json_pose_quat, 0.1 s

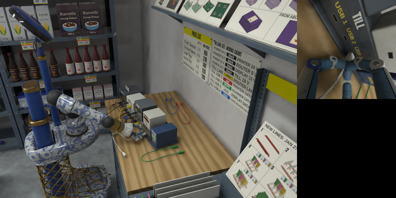R 415 -379 881, 81 -8 -58, 27 -82 50, 1, tips 0 -9 133, 4 3 131, -8 7 134. Base. Camera -64 -1529 1790, 37 80 -46, 90 -43 -2
{"arm": {"position": [0.415, -0.379, 0.881], "rotation": [0.171, 0.853, 0.245, 0.427], "gripper": 0.001, "thumb": [0.000, -0.009, 0.133], "index": [0.004, 0.003, 0.131], "middle": [-0.008, 0.007, 0.134]}, "base": [0.000, 0.000, 0.000]}

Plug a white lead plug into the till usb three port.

{"arm": {"position": [0.419, -0.377, 0.881], "rotation": [0.171, 0.852, 0.247, 0.428], "gripper": 0.004, "thumb": [0.000, 0.006, 0.122], "index": [-0.011, -0.006, 0.117], "middle": [0.010, -0.006, 0.117]}}
